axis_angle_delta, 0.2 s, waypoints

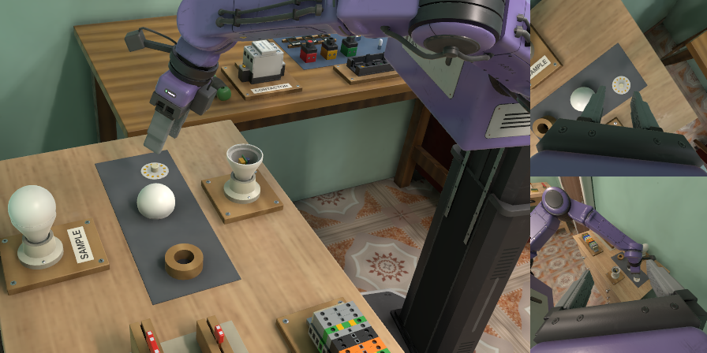R 366 -68 431, 43 76 -48, 90 -36 24, 94. L 596 58 81, 31 -12 -94, -57 -82 -8, 46. Camera 682 852 626, -25 -75 -61, -97 25 9

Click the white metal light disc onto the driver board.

right position: -0.1 0.0 0.0; rotation: 0.11 -0.24 0.96 0.2
left position: 1.7 -1.2 -2.6; rotation: -0.49 -0.31 0.82 16.2
